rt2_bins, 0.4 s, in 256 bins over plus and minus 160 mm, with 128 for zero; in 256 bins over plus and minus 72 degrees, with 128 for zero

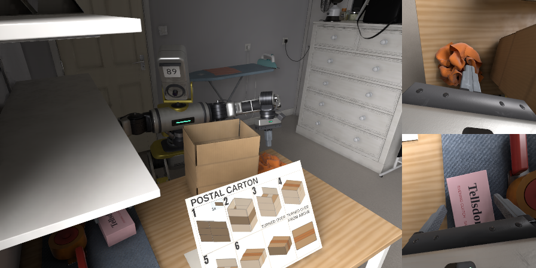R 482 -377 842, 40 12 -91, 29 -96 0, 110. L 373 331 922, 26 -2 -97, -6 -100 0, 0. Base. Camera 1261 -309 1495, -85 30 -44, 34 94 -2

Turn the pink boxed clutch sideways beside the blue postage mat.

0 128 127 123 126 134 126 0 128 128 128 128 128 128 255 128 128 128
